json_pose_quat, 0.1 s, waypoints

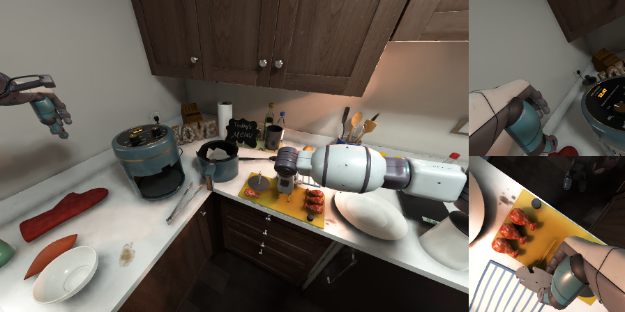R 703 -273 996, 80 -40 -46, -41 20 -89, 19, tips 22 31 153, 23 85 155, 8 54 93. L 599 549 1330, 21 13 -97, -82 -51 -25, 49, tips 22 -23 153, 30 -93 154, 6 -93 154. Base. Head 0 36. Camera 139 0 1546, 81 0 -59, 0 -100 0
{"right": {"position": [0.703, -0.273, 0.996], "rotation": [0.275, -0.449, 0.725, -0.443], "gripper": 0.019, "thumb": [0.022, 0.031, 0.153], "index": [0.023, 0.085, 0.155], "middle": [0.008, 0.054, 0.093]}, "left": {"position": [0.599, 0.549, 1.330], "rotation": [0.111, -0.866, 0.483, -0.062], "gripper": 0.049, "thumb": [0.022, -0.023, 0.153], "index": [0.030, -0.093, 0.154], "middle": [0.006, -0.093, 0.154]}, "base": [0.000, 0.000, 0.000], "head": [0.001, 0.628]}

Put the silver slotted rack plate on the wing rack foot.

{"right": {"position": [0.704, -0.273, 0.997], "rotation": [0.278, -0.447, 0.721, -0.450], "thumb": [0.022, 0.032, 0.153], "index": [0.022, 0.084, 0.154]}, "left": {"position": [0.600, 0.550, 1.330], "rotation": [0.111, -0.867, 0.483, -0.062], "middle": [0.006, -0.093, 0.155]}, "base": [0.000, 0.001, 0.000], "head": [-0.013, 0.630]}
